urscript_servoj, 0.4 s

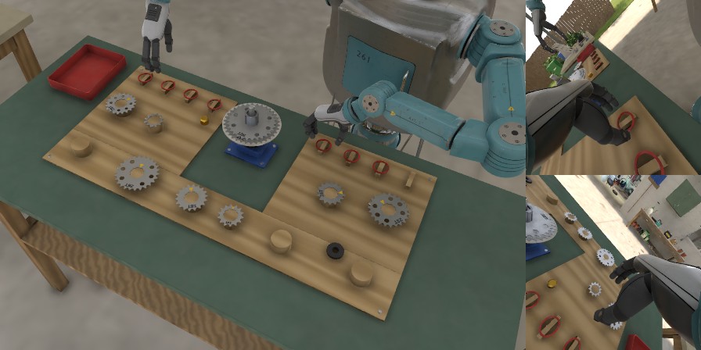R joints 130 80 -104 98 98 -66 -2, 528 -428 188, 0 0 -100, 94 34 -1, 68, tips 15 5 124, 24 88 126, 6 89 126. L joints 99 33 -96 127 71 -49 20, 376 -6 50, -1 -1 -100, -20 98 -1, 51, tips 15 -14 125, 24 -80 126, 6 -80 126. Torso joints 218. Base. Camera 1150 371 960, -49 -37 -79, -62 79 2
servoj([2.2708, 1.3946, -1.8226, 1.7043, 1.7088, -1.1496, -0.0423]) # right
rq_move(74) # right
set_thumb([0.015, 0.005, 0.124]) # right
set_index([0.024, 0.088, 0.126]) # right
set_middle([0.006, 0.089, 0.126]) # right
servoj([1.7200, 0.5760, -1.6769, 2.2079, 1.2413, -0.8598, 0.3570]) # left
rq_move(119) # left
set_thumb([0.015, -0.014, 0.125]) # left
set_index([0.024, -0.080, 0.126]) # left
set_middle([0.006, -0.080, 0.126]) # left
set_torso([0.218])
set_base([0.000, 0.000, 0.0000])

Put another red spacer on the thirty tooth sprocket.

set_thumb([0.015, 0.006, 0.124]) # right
set_middle([0.006, 0.088, 0.126]) # right
servoj([1.6910, 0.5699, -1.6947, 2.1981, 1.2009, -0.8478, 0.3454]) # left
set_index([0.024, -0.079, 0.126]) # left
set_base([0.000, 0.000, 0.0001])
